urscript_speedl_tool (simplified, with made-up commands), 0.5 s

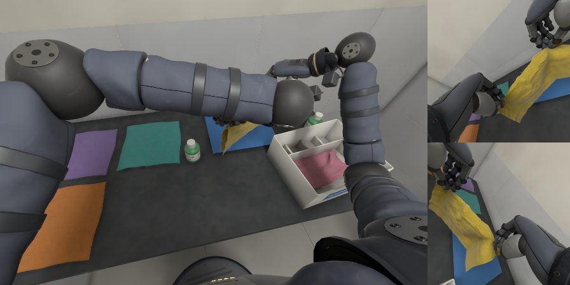R 185 333 483, -18 96 19, -85 -25 46, 0, tips 17 44 122, 21 58 125, 4 56 124, -12 54 122, -28 55 109. L 48 331 353, -18 97 19, 43 25 -87, 0, tips 16 -42 123, 21 -55 126, 4 -53 124, -12 -49 122, -28 -51 109. Base. Head -15 50. Camera 605, 0 77 64, 100 0 0

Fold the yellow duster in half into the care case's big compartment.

right: speedl(in_tool([0.001, -0.001, -0.001, 0.00, 0.00, 0.00]), a=5)
right: rq_move(254)
right: set_thumb([0.000, 0.000, 0.000])
right: set_index([0.000, 0.000, 0.000])
right: set_middle([0.000, 0.000, 0.000])
right: set_ring([0.000, 0.000, 0.000])
right: set_little([0.000, 0.000, 0.000])
left: speedl(in_tool([0.001, 0.001, 0.000, 0.00, 0.00, 0.00]), a=5)
left: rq_move(255)
left: set_thumb([0.000, 0.000, 0.000])
left: set_index([0.000, 0.000, 0.000])
left: set_middle([0.000, 0.000, 0.000])
left: set_ring([0.000, 0.000, 0.000])
left: set_little([0.000, 0.000, 0.000])
set_base([0.000, 0.000, -0.277])
set_head([0.00, 0.00])
